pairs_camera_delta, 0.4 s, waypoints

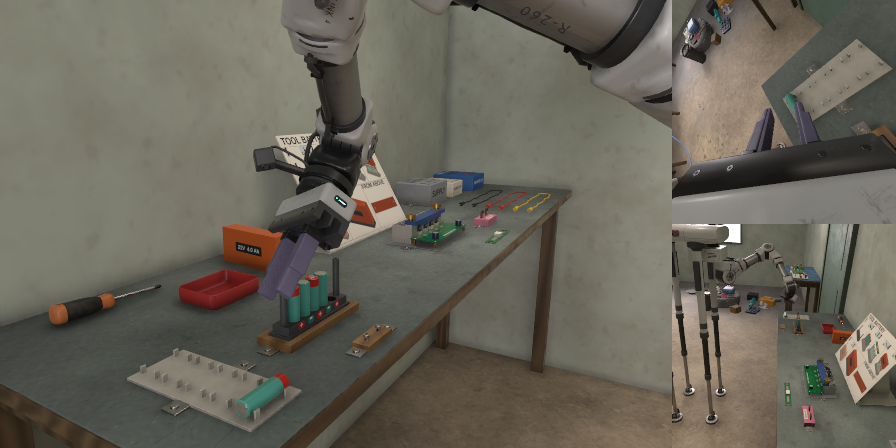R -66 71 584, -37 82 -43, -57 16 80, 30. Base. Camera 323, -1 -98 -22

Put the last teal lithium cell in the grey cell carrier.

position x=-6 y=+56 z=-16 rotation rx=+9.8 ry=-22.1 rz=+11.7 | base forward=+0 left=+0 turn_left=+0.0
